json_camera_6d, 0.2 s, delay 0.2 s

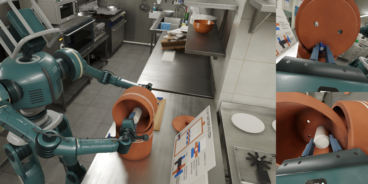R -20 138 1136, 20 -42 88, 16 90 40, 49. L 10 84 1243, -21 44 -87, -96 -25 11, 20. Base. Camera 919, 4 -86 -51
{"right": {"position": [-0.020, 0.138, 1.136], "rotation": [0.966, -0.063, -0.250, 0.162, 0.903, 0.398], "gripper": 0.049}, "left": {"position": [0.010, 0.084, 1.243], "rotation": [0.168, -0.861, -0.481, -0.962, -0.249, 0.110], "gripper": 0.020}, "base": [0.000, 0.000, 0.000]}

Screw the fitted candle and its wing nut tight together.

{"right": {"position": [-0.018, 0.141, 1.135], "rotation": [0.965, -0.058, -0.257, 0.162, 0.899, 0.406], "gripper": 0.039}, "left": {"position": [0.009, 0.086, 1.242], "rotation": [-0.011, -0.891, -0.454, -0.977, -0.087, 0.194], "gripper": 0.000}, "base": [0.000, 0.000, 0.000]}
